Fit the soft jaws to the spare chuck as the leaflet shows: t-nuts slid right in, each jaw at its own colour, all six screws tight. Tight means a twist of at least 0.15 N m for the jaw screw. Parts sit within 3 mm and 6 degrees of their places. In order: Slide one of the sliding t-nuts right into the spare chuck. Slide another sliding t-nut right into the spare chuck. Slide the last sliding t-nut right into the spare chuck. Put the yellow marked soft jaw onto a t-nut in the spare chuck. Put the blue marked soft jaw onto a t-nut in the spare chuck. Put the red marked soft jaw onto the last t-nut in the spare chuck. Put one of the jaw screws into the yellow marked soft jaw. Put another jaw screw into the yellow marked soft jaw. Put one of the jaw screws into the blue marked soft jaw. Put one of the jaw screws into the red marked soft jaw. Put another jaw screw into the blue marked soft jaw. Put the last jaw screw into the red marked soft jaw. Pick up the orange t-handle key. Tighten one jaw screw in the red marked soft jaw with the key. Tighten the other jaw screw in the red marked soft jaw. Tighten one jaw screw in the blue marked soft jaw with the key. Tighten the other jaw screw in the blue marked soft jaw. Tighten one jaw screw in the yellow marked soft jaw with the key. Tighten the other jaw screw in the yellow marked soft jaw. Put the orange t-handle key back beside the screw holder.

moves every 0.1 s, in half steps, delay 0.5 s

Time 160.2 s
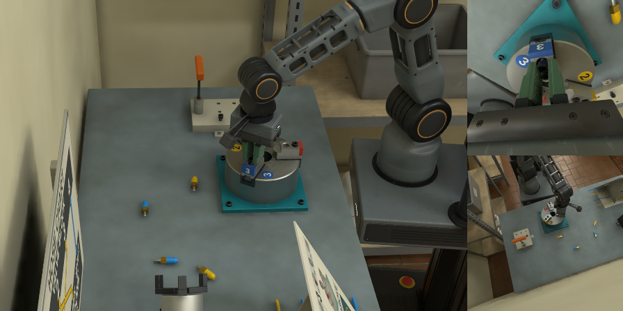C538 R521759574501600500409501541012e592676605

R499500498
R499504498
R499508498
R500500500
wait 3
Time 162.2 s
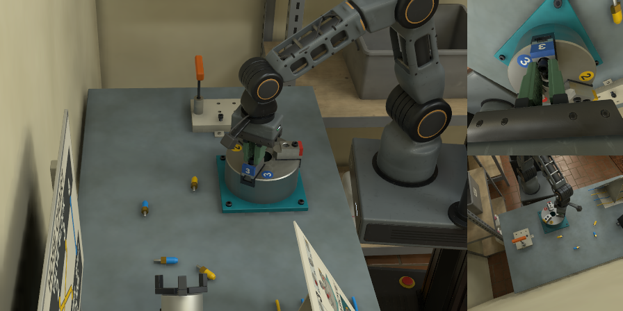C538 R521759574501600500409501541012e593676605

hold
hold
R498498501
R497494499500502500500
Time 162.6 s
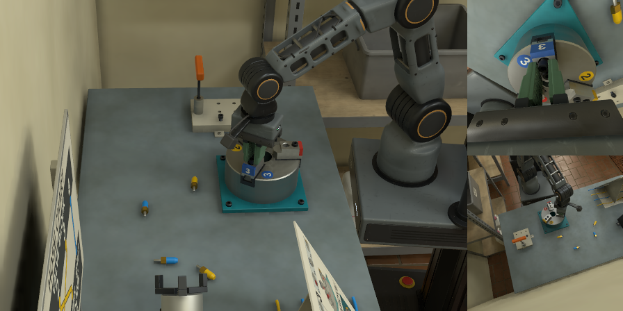C538 R521759574501600500409501541012e593676605

R499496498500518500500
R503498497500538500500
R504500499500552500500
R503500497500562500500
R505500496499570498500
R504500494500576500500
R504500492500582500500
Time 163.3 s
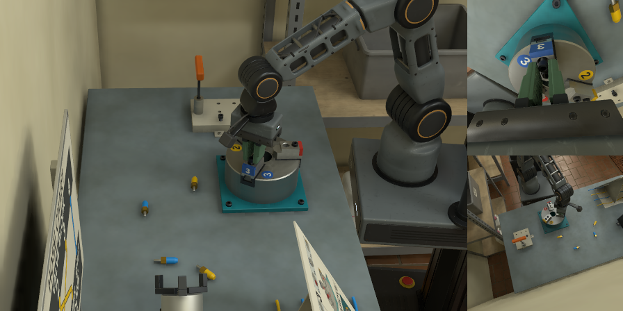C538 R521759574501600500411501546012e593676605

R502500493498586501500
R499498492498592501500
R499498492500596500500
R499500490500598500500
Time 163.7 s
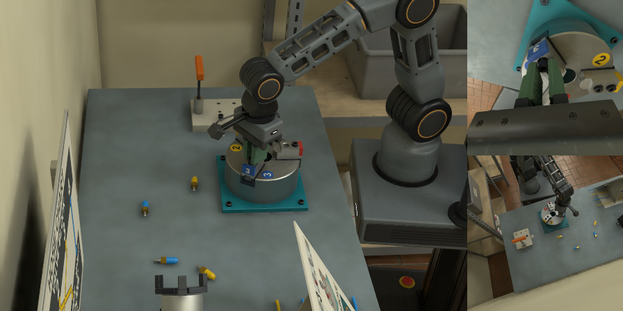C538 R522759573501600500439501580012e593676605

R498502492500600500500
R496500493500598500500
R494500494500598500500
R492500496500594500500
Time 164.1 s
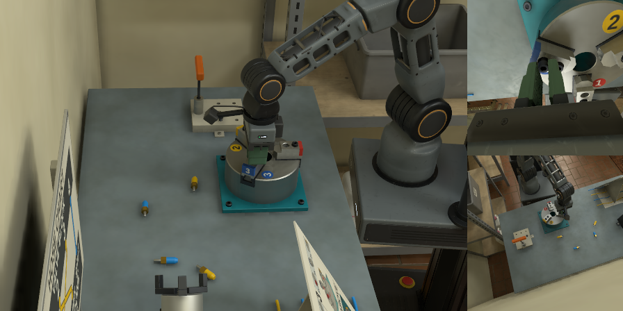C538 R522758571500600499507501600012e593676605

R492500496500592500500
R493498498500586500500
R493500498500582500500
R494500500500574500500
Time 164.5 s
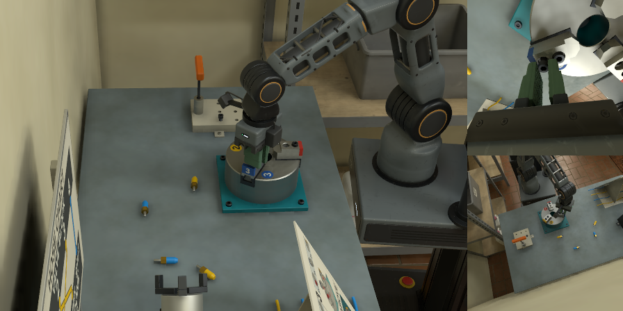C538 R522759570500600500565500576012e592677604

R494500502500566500500
R494500502500558500500
R496500501500548500500
R498500501500528500500
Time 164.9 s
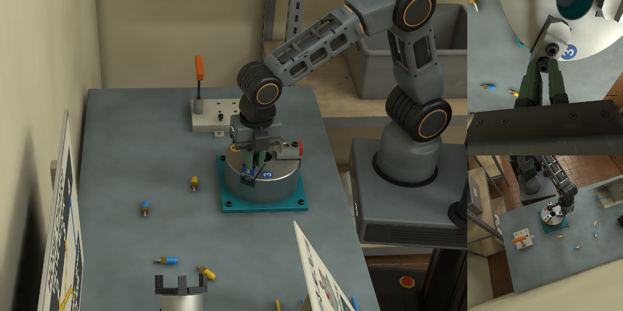C538 R520758569501600500599499513012e591677603

hold
hold
R500500500498500501500
R500502500489500506500
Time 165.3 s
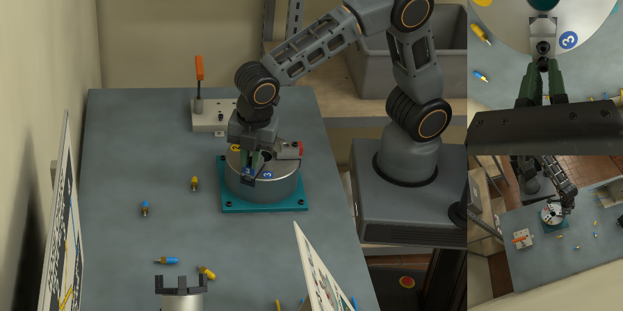C538 R519759569501600500596499471012e590678603

R500502500480500511500
R500502500475500512500
R498502501474500510500
R498502501474500510500
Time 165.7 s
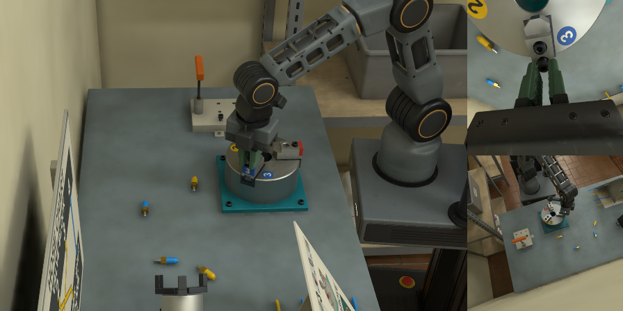C538 R518759569501600500591499459012e590678603

R500502500476500512500
R500500500508500498500
R500502500
hold
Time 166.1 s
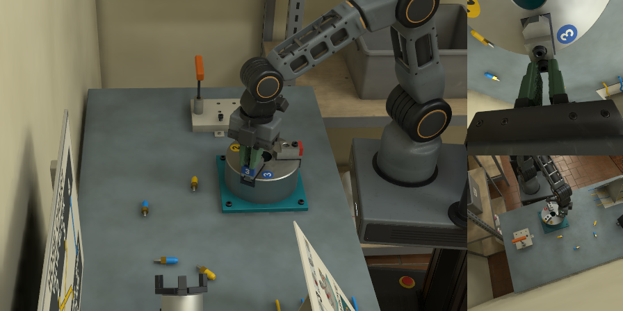C538 R518759569494599486591500459012e593676605

hold
hold
hold
R500498500
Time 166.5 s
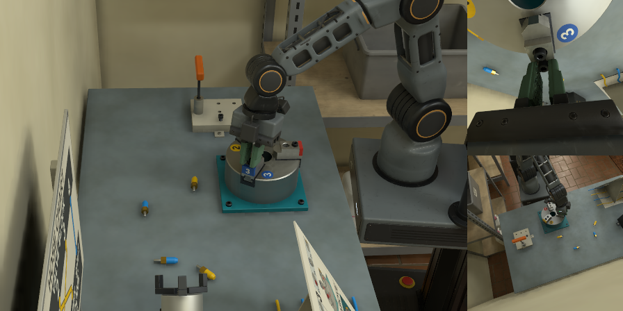C538 R518759569492598482591500459012e595676607

R500496500503500497500
R500496500507500496500
R500498500511500494500
R500500500513500496500
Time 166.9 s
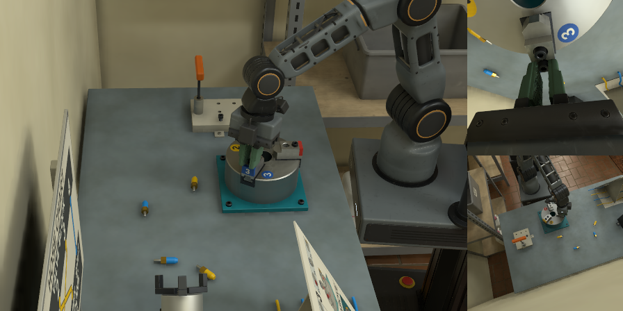C538 R518759569492598482591500459012e595676607

R500502500513500494500
R500502500
hold
R500502500
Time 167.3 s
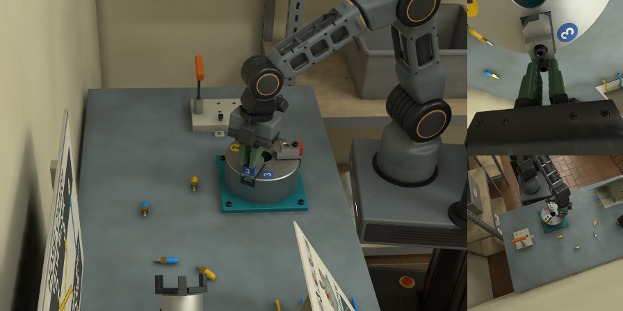C538 R518759569494599485591499459012e594676606

R500504500
R500506500
hold
R500504500
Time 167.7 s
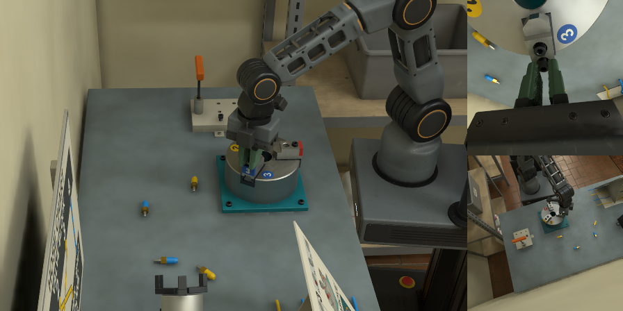C538 R518759569497600492591499459012e592677605

hold
hold
R500502500
R501500502498500501500
R501498502493500504500
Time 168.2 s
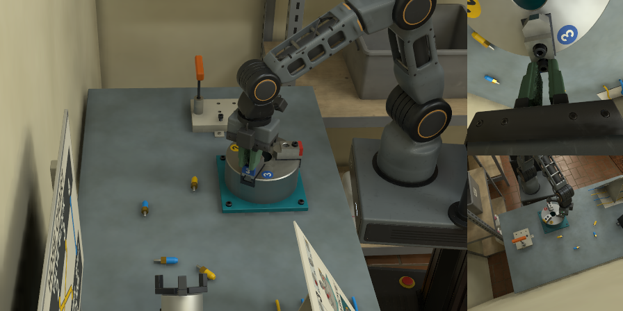C538 R518760569497600492591499459012e591677604

R501498502489500506500
hold
R500500500
R500502500
R500504500
R500504500
hold
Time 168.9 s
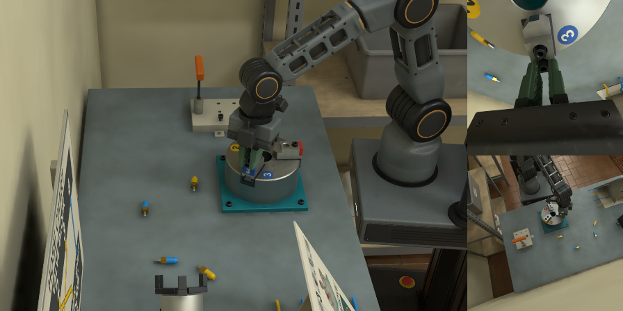C538 R518759569495599487591499459012e593676606

hold
R500502500500500500510
R500502500500500500504
R500502500500500500508
